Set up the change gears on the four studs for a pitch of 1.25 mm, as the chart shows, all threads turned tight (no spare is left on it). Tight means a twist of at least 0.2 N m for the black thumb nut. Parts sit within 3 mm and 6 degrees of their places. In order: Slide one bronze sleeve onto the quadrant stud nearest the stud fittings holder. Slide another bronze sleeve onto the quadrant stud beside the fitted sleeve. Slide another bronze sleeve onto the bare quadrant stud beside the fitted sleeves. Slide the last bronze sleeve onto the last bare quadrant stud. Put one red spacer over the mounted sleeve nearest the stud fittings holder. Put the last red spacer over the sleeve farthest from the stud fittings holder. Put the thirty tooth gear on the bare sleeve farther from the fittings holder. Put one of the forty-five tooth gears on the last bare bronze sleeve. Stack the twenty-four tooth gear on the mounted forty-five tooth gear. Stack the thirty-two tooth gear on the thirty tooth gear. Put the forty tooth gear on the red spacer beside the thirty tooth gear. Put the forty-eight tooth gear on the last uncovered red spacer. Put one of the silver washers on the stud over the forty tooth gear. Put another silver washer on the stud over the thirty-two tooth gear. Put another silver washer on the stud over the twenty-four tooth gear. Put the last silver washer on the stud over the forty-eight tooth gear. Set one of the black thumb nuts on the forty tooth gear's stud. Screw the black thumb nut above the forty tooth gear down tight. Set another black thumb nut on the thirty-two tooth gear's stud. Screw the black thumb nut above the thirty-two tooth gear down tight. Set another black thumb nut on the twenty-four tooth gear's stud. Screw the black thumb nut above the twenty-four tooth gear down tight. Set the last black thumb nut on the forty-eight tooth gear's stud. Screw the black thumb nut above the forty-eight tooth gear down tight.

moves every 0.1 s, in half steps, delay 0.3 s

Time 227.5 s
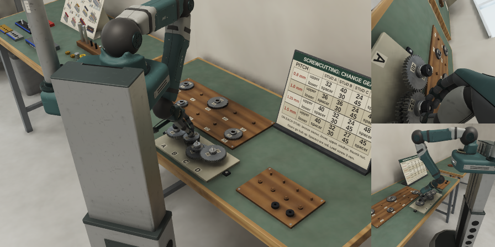C534 R478774645548588505492498600019t515530624i523565625m506563625e479650653

R504498502500522518500
R506498501502522519500
R504498500502524519500t507535484i495483494m501484492
R504498500502524519500
R504498500502524519500
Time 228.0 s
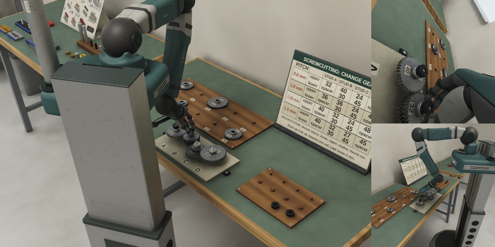C534 R478774645536593500506498600017t513530624i526562625m505562625e481646653

R503498499505526518500
R503498499506526519500t510535483m498485493
R504498497506528519500
R505498498507528517500
R505498498507528517500t513535484i498482493
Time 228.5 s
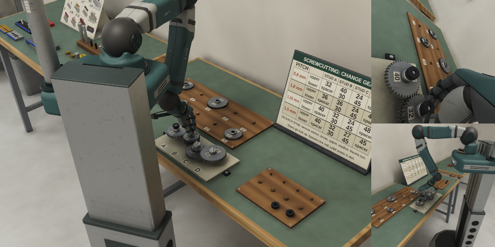C534 R478774645518598497529498596017t511530624i523562625m507561624e483642651

R505498498510530516500
R505498498510530516500t515534484
R505498498510528516500
R504498497513528515500
R503498499513528513500t517534484i495482492m501487494
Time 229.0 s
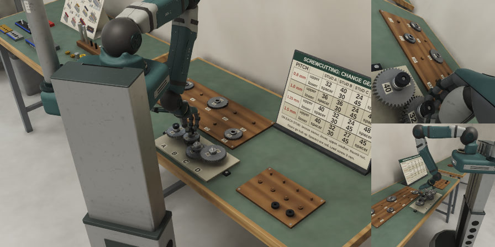C534 R478774645502600502553498585015t509531623i525562625m505561624e486642650

R503498499513528513500
R503498499515528514500t519534484i494481492
R503500499516526512500
R501500498517524511500t511532486i496483493m499486493
R500500500517524511500
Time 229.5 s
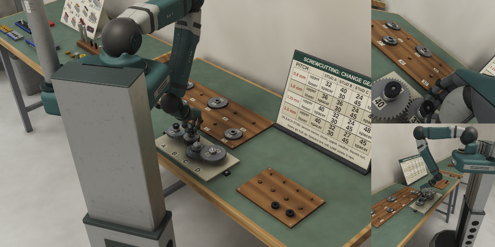C534 R479774644490599514573498568014t508532622i526562625m506560624e488644648

R500502500515522510500
R500500500510514507500
Rt516528488i497483493m499485493
R499500502
hold
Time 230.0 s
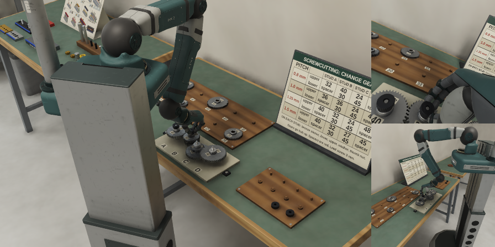C534 R479773644485594531586498550010t503536621i524562625m506559624e490649647

Rt513520493i497487495m500489495
Rt505507499i499495499m500496499
Rt500499500i500501500m500501500
Rt500497500i500503500m500503500
Rt501496500i500505500m500505500
Rt508487502i500511500m500512501
Rt511485503i499508500m500512501
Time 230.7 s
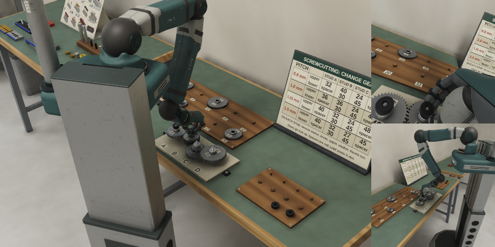C534 R479773644484593532588498548012t501535621i525563625m506561624e490650647

Rt514486503i499504500m500507501
Rt508495502
Rt503501501
R500498500498498499500
R499492502494490495500
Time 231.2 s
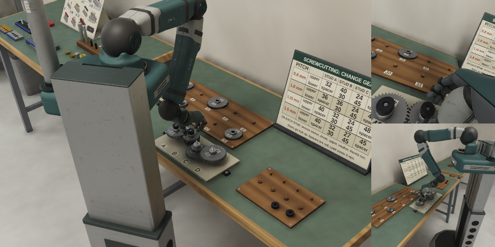C534 R479773644484593533588498548039t514519624i524572625m506573625e490650647

R498484504488484492500
R498480504485478490500
R500478500482474487500t500498500i500502500m501501500
R507482490481474484500
R514490480481476484500
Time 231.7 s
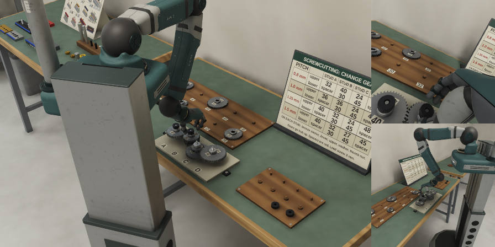C534 R479771645486596526583498556037t515521625i524572625m506573625e489646647

R523496471480478481500m500501500
R529498461482482482500
R541500444488502488500
R554502428494524495500
R558502419498536499500
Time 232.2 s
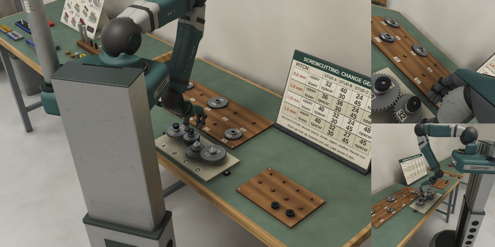C534 R483768639498600505568498573040t515519625i524574625m507574625e492638645

R558500419500538500500
R556502423500538500500
R556504423500538500500
R558506419498538499500
R562508417498538499500
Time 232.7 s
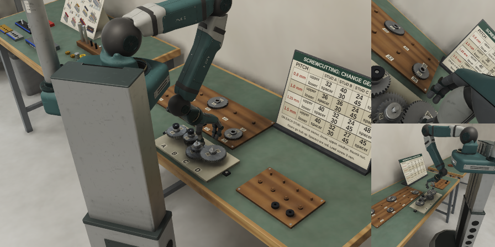C534 R497768619502600501584498554040t515519625i524574625m507574626e510640627

R562510415500538500500
R562510412500538500500
R566512408498538499500
R567512406498536499500
R567512406498532499500
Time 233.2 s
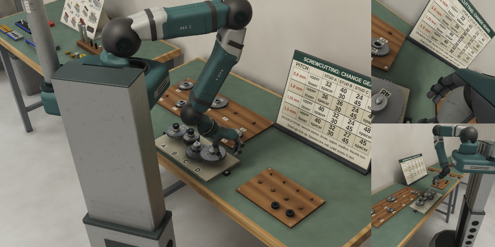C534 R512771598502600501598498521040t515519625i524574625m507574626e522640599

R567510406498530499500
R565510405498528499500
R564512407500526500500
R562518410500522500500
R558524415498518499500
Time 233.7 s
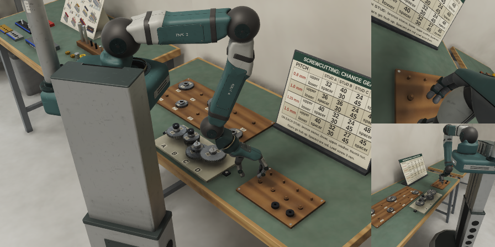C534 R530774572502600500599498489040t515519625i524574625m507574626e525637571

R545522433498514499500
R529516454500510500500
R514508476
hold
hold
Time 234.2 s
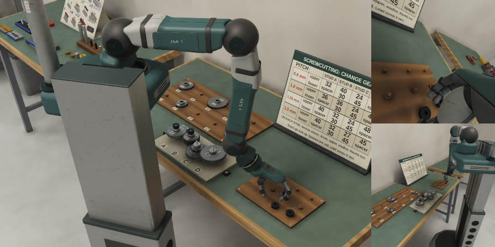C534 R545779551502600500596498472040t515519625i524574625m507574626e522639555

R498500499
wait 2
R497500501
hold
R497500501
hold
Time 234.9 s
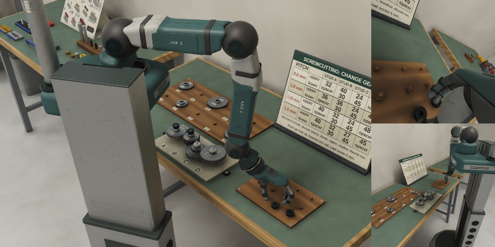C534 R546780549502600499596498471040t515519625i524574625m507574626e521640553

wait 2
R500514500
R500528500
R500532500
R500528500
hold
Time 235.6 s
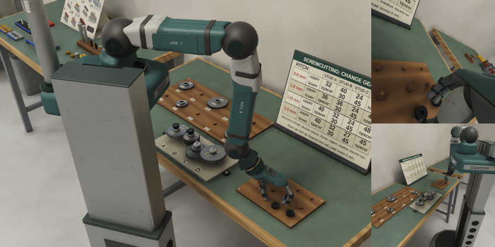C534 R545781550502600499596498471040t515519625i524574625m507574626e521641553

R500504500
hold
Rt500506500i500495500m500494500
hold
Ri500495500m500494500
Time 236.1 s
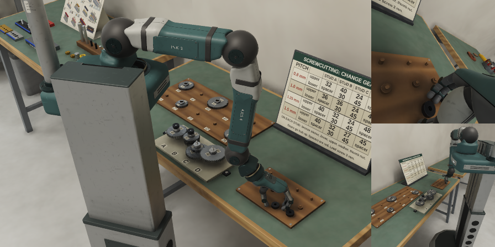C534 R545787550502600500596498471040t515519624i524574625m507574626e521647553

Rt500505500i500495500m500494500
Rt500505500i500495500m500494500
Rt500506500i500495500m500494500
Rt500507500i500495500m500494500
Rt500507500i500495500m500497500
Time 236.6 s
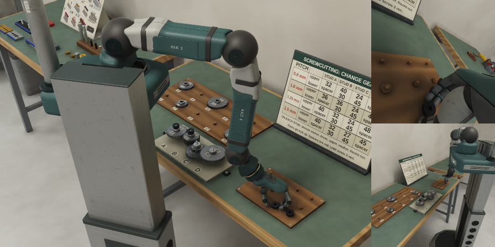C534 R545787550501600500596499471028t515524625i524567625m507566626e521647553

Rt500502499i500494500m500500499
Rt501508498i499498499m500496498
Rt501515496i499495498m499492497
Rt502523493i498493497m499489496
Rt502524493i498491497
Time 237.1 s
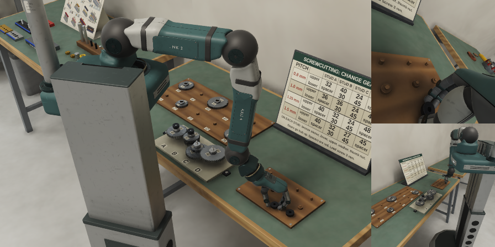C534 R545787550501600500596499471022t515525625i524561626m507562626e521646553

hold
Rm500490496
hold
hold
R501486498
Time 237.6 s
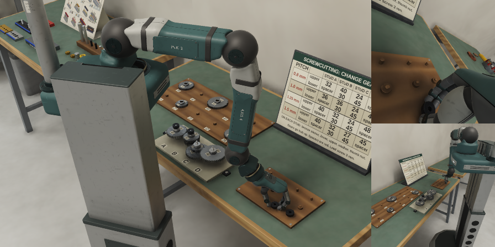C534 R545787550501600500596499471019t515528625i523561625m506561625e521647553

R496472503
R479462525501496498500
R460458549500490500500
R443466570500484500500
R435476582500480500500
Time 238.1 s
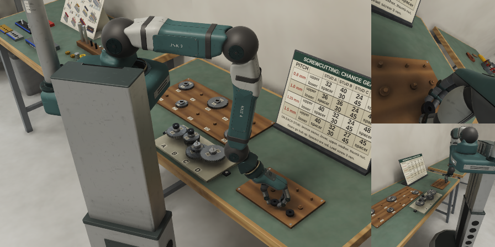C534 R545783550502600500596498471019t515528625i523562625m507561626e521644553

R431480584500478500500
R430482586500476500500
R430482586500474500500
R432482587502472501500t501521493m499489495
R432482587502470501500
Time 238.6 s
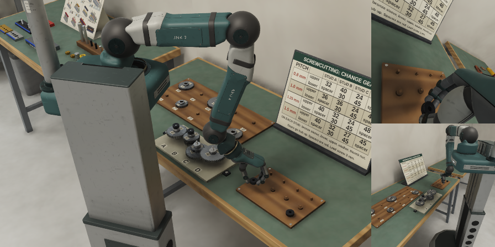C534 R528775570502600499599498488019t515528625i523562625m507561626e524638565

R430480586502466501500
R430480586500464500500
R434482583500462500500
R438486581502462501500
R439488577502462501500
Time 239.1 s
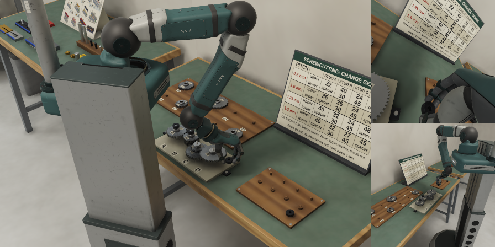C534 R510769593502600500599498517019t515528625i523562625m506561626e524640589

R442490572502462501500
R443492570502462501500
R443496570502462501500t500521494i499490497
R447502565502464501500
R460514549500474500500
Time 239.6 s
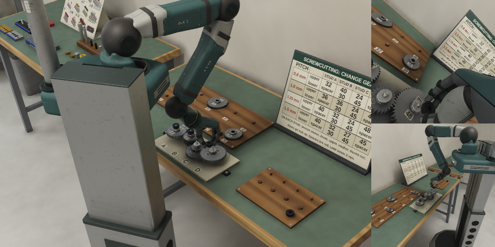C534 R494766614502600501586498551019t515528624i523562625m506561626e515641618

R476522530500484500500
R488516514
hold
R497500501500500500500
hold
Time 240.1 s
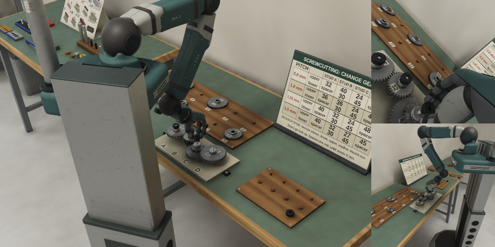C534 R484769627502600501571498570018t514528625i524561625m506561626e501643637

R500500500
R502506501
R502514501500500500500
R501516503
R499516502
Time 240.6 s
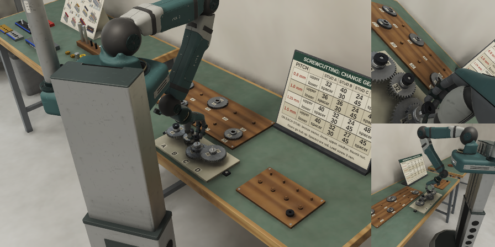C534 R484769627501600501571498571018t514528625i524561625m506561626e500644638

hold
R500502500
hold
R500502500
Rt501516496i498493498m500492497
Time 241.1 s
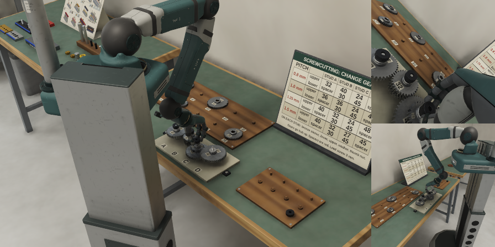C534 R484772627501600502571498571018t514528625i524561625m506561626e500647638

Rt500506499i499498499m500497499
Rt500499500i500501500m500501500
Rt500497500i500503500m500503500
Rt500495500i500505500m500505500
Rt501494500i500509500m500509500
Rt501498500
Ri500504500m500504500
hold
Rt500501500m500499500
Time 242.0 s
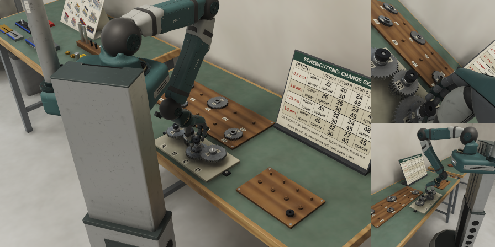C534 R484773627501600501571498571032t514522625i524569625m506569626e500647638

R499500502500498500500
R488500510500494500500
R477500515500488500500
R463500506500486500500
R459500493500488500500
R491500478500504500500
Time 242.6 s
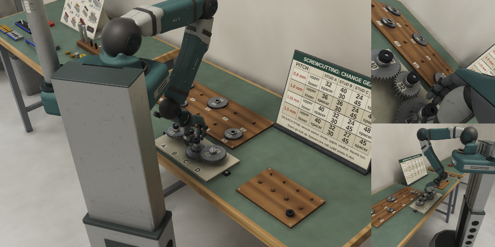C534 R482773629501600502568498573033t515523625i524571625m506570626e499647639

R530500466500522500500
R546500453500530500500m499496499
R545500451499528502500m498490497
R546500492i498493499
R545500540500500500500i498492499m500499500
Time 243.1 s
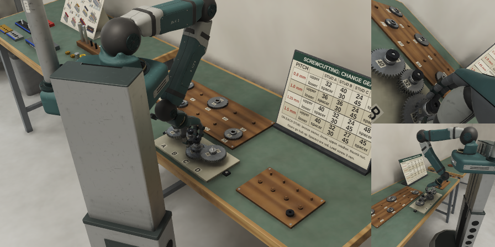C534 R481773625502600502571497570038t515523625i525573626m507578627e498650640

R514500552500488500500i499498500m500501501
R479500539500482500500
R464500536500478500500t504502500
R463500535500480500500t510506500i501501500
R454500508501484498500t511511499
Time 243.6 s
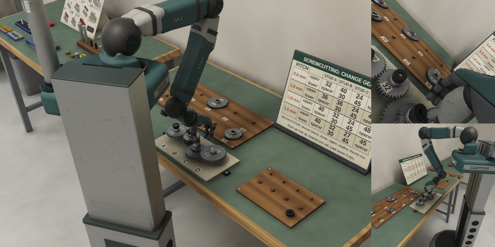C534 R488773628501600501573498568035t508520625i523569625m506570625e503645635

R448502470t507510498
R481500453502508501500t501502500
R526500457502522501500t498499500
R544500453499530502500
R544500453499528502500m499491497
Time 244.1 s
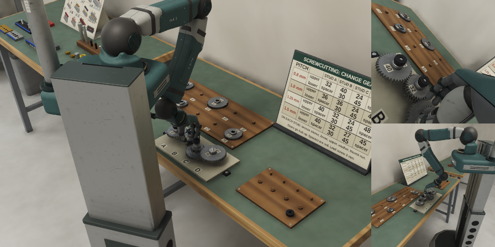C534 R477773628502600501564498577030t518526624i524571625m506571626e494648644

R546500492t499499500i498493499m500494498
R546500538500500500500i498492499m500499499
R513500551498488499500i499498500m500501501
R478500540498482499500
R464500536500480500500i500501500
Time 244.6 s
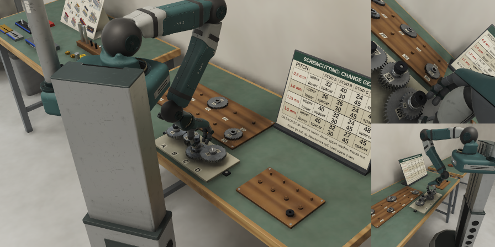C534 R488773623501600502577498564031t516524624i524571625m507569625e505648632

R464500536501480498500t510505501
R454500508501484498500t511510500
R445502471500492500500t507511499
R481500453502508501500t501503500
R527500455502522501500t498500500
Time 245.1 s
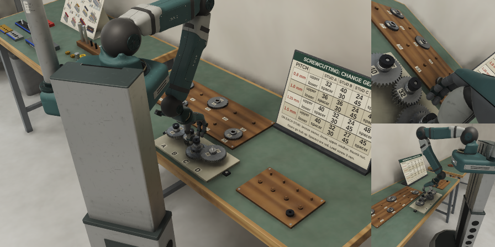C534 R482773633502600501565498576036t514519625i524570625m507571626e496645642

R544502453499530502500t497498500
R544502453499528502500m498490497
R545500491i498493499
R546500538500500500500i499493499m500499499
R514500552498488499500i500498500m500501501
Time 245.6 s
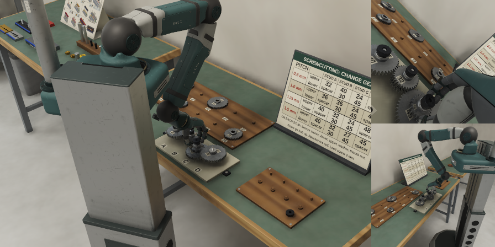C534 R483773622501600502575498566036t516524624i525577626m507572626e502650636

R478500540498480499500i501500500
R464500536500478500500i500501500
R464500536502480501500t510505500
R454500508503486499500t511510500
R446500469502492501500t507511499
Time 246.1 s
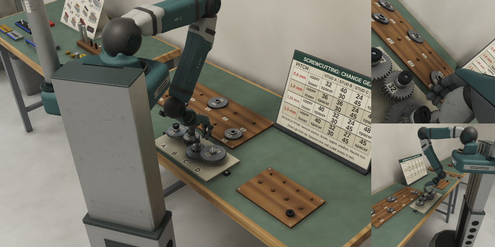C534 R486773629501600501570499571038t506517624i524570625m506570626e501645637

R481500453500508500500t501503500
R526500457500522500500t498500500
R544502453499530502500t497498500
R544502453499530502500m499490497
R546500492500514500500i498493499
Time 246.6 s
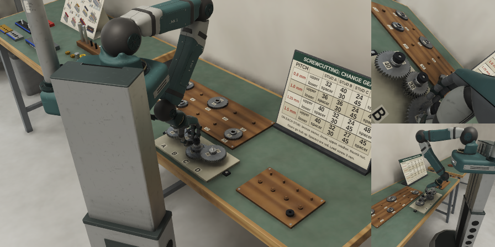C534 R478773627502600502567497574034t518525624i524570625m508577627e495650642

R546500538498498499500i499493499m500499499
R513500551498488499500i500498500
R476500539500482500500m500501501
R464500536500480500500i500501501
R464500536500480500500t510505500i500501500
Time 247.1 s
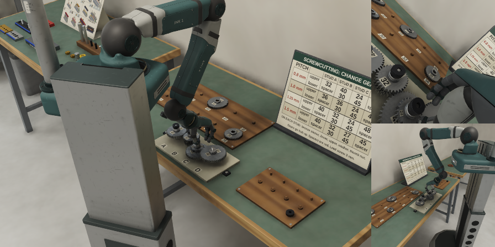C534 R490773626502600501575498566031t515523624i523570625m506569625e505646633

R454500508501484498500t511510500
R447500471t507511500
R483500454502508501500t501503500
R527500455502522501500t498499500
R544500453499530502500
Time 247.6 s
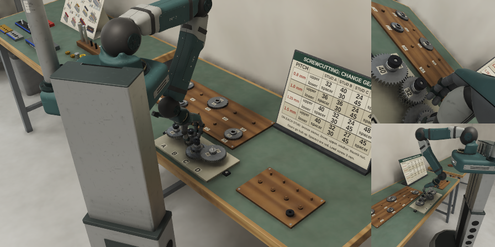C534 R479773631502600501563498577032t517523624i524570625m506570625e495646643

R544502453499528502500m498491498
R545502491i498493499m499495498
R544500537500500500500i499493499m500499499
R514500552498488499500i500498500m500501500
R478500540498480499500
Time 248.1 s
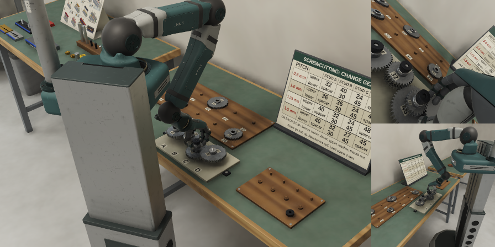C534 R485773621501600501577498564033t516524624i524573625m506570625e504650633

R466498537500480500500i500501500
R465500539502482501500t510505500i500501500
R471500519503488499500t511510500
R478500487t507511499
R499500466500508500500t500503500
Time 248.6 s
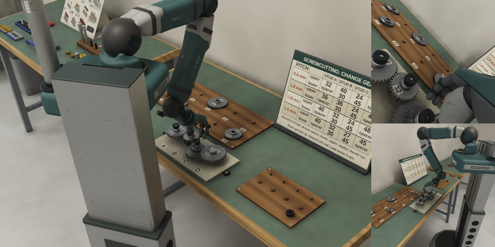C534 R484773631501600501568499574041t510514625i524570625m506570625e499645639

R520500465500516500500t498500500
R517500479500512500500t497498500
R505500494
hold
hold
